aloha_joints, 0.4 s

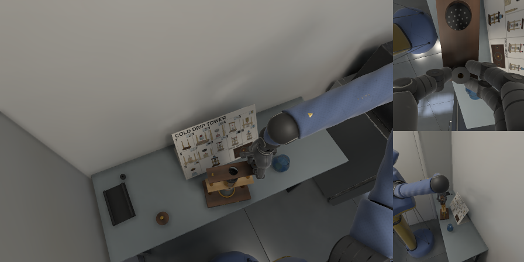R joints 133 55 -129 144 -70 12 -158, 480 -297 360, 0 0 -100, 87 -49 0, 19, tips 0 -21 176, 15 20 177, -15 21 177. Torso joints 878. Base. Camera 322 87 1342, 39 -25 -89, -56 -83 -1
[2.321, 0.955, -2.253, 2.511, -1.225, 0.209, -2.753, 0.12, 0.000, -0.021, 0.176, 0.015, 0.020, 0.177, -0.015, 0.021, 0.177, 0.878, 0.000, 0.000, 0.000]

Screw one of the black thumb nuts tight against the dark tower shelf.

[2.317, 0.951, -2.253, 2.508, -1.220, 0.206, -2.028, 0.03, 0.000, -0.007, 0.171, 0.015, 0.010, 0.173, -0.015, 0.009, 0.173, 0.879, 0.000, 0.000, 0.000]
